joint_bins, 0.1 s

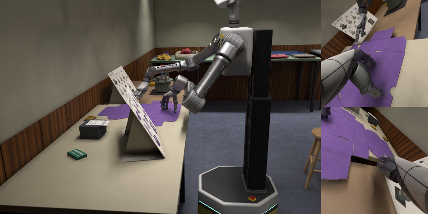R joints 39 46 -40 76 84 -54 -41, 701 -294 781, 3 4 -100, 52 85 5, 39, tips 30 105 101, 29 155 105, 5 166 110, -19 157 105. L joints 32 32 -73 122 11 -71 50, 456 -14 798, 1 0 -100, -75 66 -1, 79, tips 11 -3 134, 26 -99 136, 6 -98 135, -11 -99 131. Torso joints 749. Base. Camera 264 1970 1385, 13 -95 -28, -99 -12 -3

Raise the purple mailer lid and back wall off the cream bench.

128 128 128 127 128 128 128 97 128 128 128 128 128 128 128 128 128 128 128 128 128 128 128 128 128 128 128 191 128 128 128 128 128 128 128 128 128 128 128 128 128 128 128 128
